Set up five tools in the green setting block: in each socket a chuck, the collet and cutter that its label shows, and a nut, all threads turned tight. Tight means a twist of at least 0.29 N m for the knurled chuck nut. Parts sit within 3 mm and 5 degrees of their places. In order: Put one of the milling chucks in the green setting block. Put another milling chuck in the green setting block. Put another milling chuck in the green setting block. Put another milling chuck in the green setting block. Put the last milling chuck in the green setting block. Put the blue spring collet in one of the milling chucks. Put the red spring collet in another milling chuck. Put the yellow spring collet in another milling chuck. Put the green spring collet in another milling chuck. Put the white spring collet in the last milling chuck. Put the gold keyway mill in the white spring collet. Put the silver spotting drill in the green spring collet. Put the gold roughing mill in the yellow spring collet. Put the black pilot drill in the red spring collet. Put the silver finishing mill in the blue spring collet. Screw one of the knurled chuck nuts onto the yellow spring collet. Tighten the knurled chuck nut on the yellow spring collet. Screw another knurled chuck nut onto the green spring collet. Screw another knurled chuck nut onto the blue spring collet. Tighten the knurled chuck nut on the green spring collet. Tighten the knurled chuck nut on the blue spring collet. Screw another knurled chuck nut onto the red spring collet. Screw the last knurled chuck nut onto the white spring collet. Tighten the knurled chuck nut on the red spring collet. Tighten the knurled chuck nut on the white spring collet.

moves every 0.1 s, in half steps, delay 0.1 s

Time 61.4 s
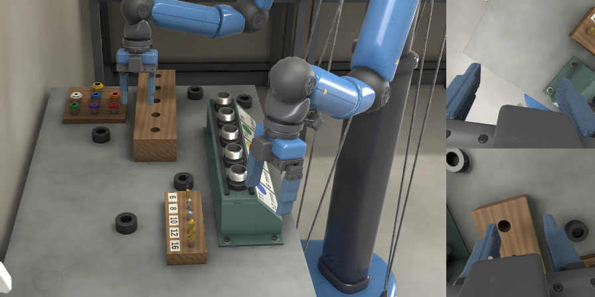C533 R452696605499597477400500504055e523654653 L527678485488598486450506587094e580653549

R446522586504530500500
R446522586502530500500
R446522586502530500500
R446522586504528500500
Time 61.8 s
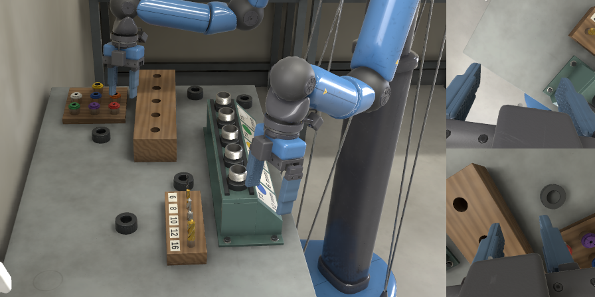C533 R440701624495598480404501527046e520653656 L527678485488598486450506587094e580653549

R448522587504526500500
R448522587502526500500
R446522588502526500500
R448522587504524500500
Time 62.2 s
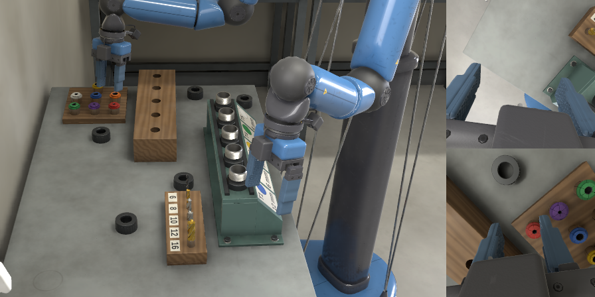C533 R428706644491598482411501546046e513651660 L527678485488598486450506587094e580653549

R450526583504522500500
R455528575502518500500
R468528552500514500500
R484526529502510500500
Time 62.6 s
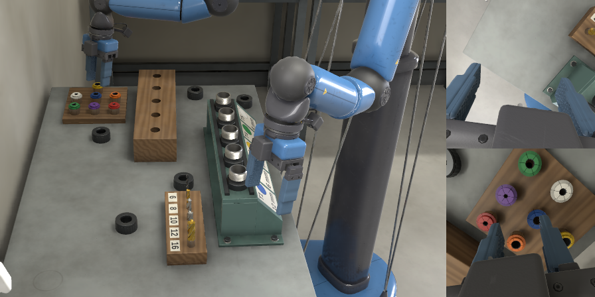C533 R417712662489598486420500560046e503647665 L527678485488598486450506587094e580653549

R493514512
R498502502
R500498498500500500500
hold
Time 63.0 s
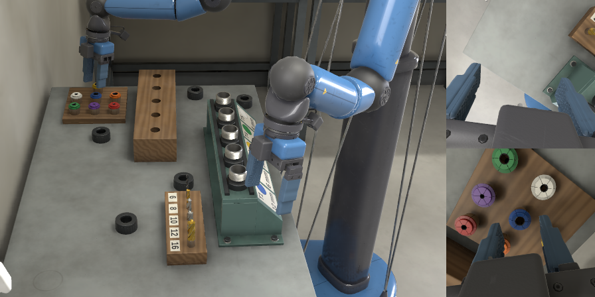C533 R414716666489598487423500564046e500645666 L527678485489598486450506587094e580653549

R500502500
R502514500
R504526500
R504536498
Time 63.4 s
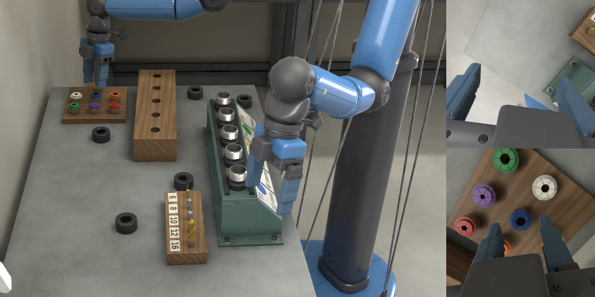C533 R415717666489598487423500564046e499645666 L527678485488598486450506587094e580653549

R502538498
R500532500
R500522500
R500510500
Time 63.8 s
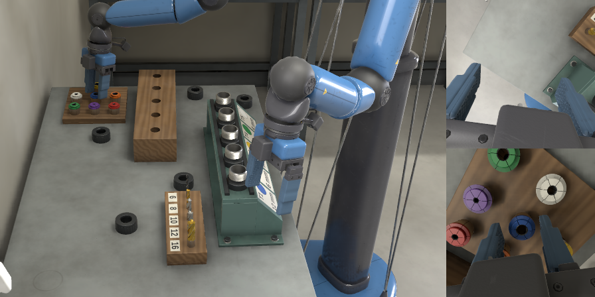C533 R415725665489599487423500564046e498644666 L527678485488598486450506587094e580653549

hold
hold
R502500500500500500475
hold
hold
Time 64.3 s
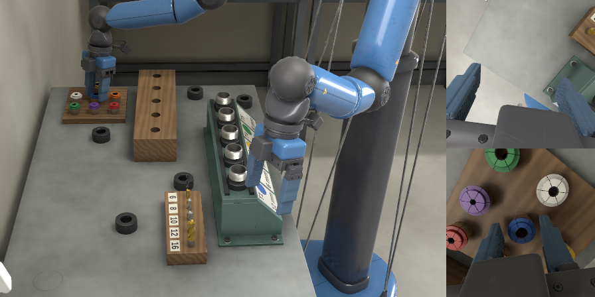C533 R415727665489598487423500564046e497644666 L527678485488598486450506587094e580653549

hold
hold
R500498500
hold
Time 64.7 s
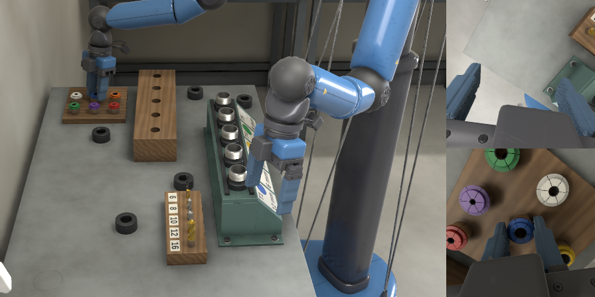C533 R415727666489598487423500564033e497644666 L527678485489598486450506587094e580653549

hold
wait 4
R500474500
R504450496
R518438479500498500500
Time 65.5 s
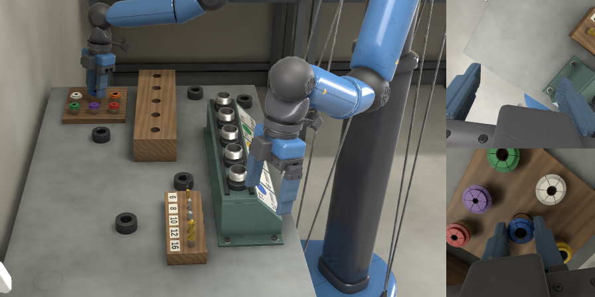C533 R415723665489598487423500564033e498644666 L527678485489598486450506587094e580653549

R533438458500494500500
R546446439500492500500
R557460428500492500500
R562472422500492500500
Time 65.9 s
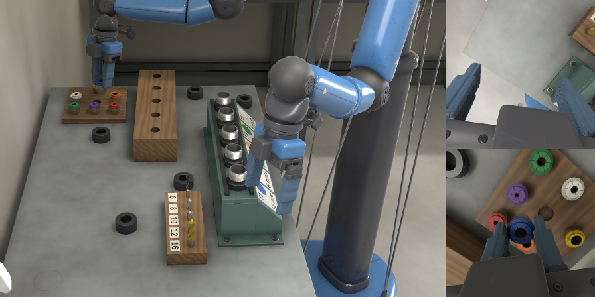C533 R423711655489598487420499560032e508649663 L527678485489598486450506587094e580653549

R562476420498492498500
R562478420498492498500
R562480420498492500500
R562480420498490500500
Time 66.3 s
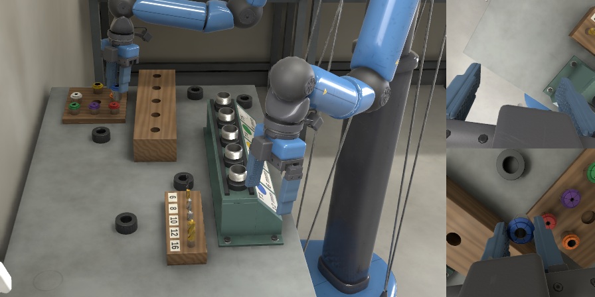C533 R437705637490599486417500556032e520653659 L527678485489598486450506587094e580653549

R562478418500490500500
R560478420500490500500
R562478420498490498500
R562478420498490498500
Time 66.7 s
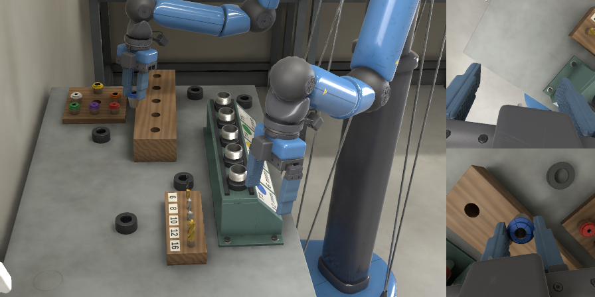C533 R451701620491599485413500549032e529655657 L527678485489598486450506587094e580653549

R562480420500490500500
R562478420500490500500
R562478420498488500500
R562478420498488500500
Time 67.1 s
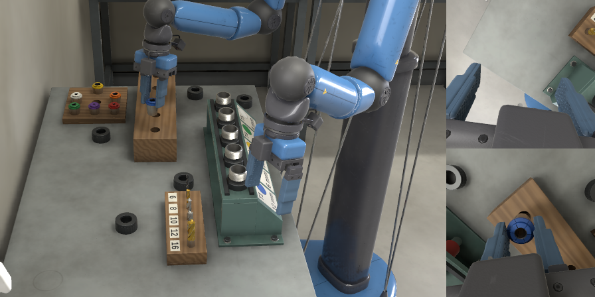C533 R464696602492599485409499542032e533655656 L527678485489598486450506587094e580653549

R562478420500490498500
R560478418500490498500
R560478418498490500500
R562478418498490500500
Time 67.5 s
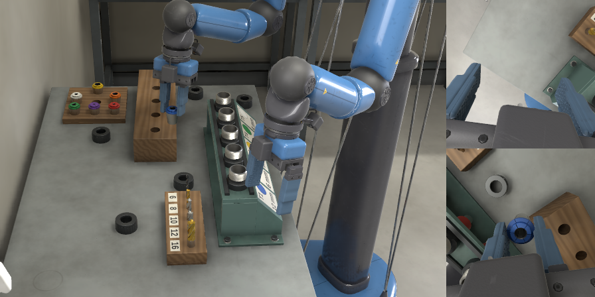C533 R478691584494599484406500535032e533655652 L527678485489598486450506587094e580653549

R562478418498490500500
R562476420500490498500
R562476420500490498500
R560478420498492500500
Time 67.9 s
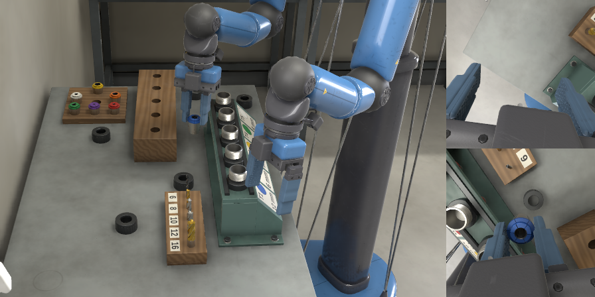C533 R492686566495599484404500528032e532654643 L527678485489598486450506587094e580653549

R560478420498492500500
R562480420500492500500
R562484422500492500500
R557496426498492500500
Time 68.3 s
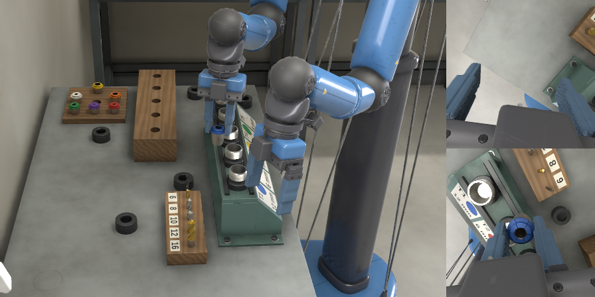C533 R506682548496599484402500522032e532650631 L527678485489598486450506587094e580653549

R551510435498494498500
R533522458500496498500
R515528481500496500500
R504518494
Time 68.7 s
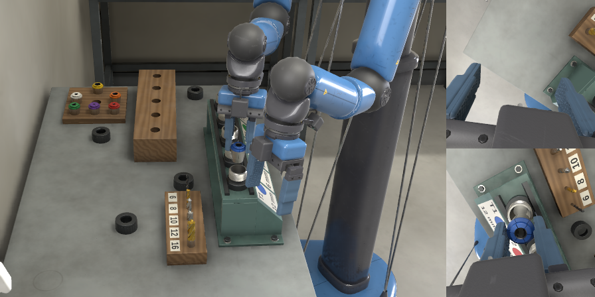C533 R515686536497599484402500517032e534646622 L527678485488598486450506587094e580653549

hold
hold
hold
R498514502
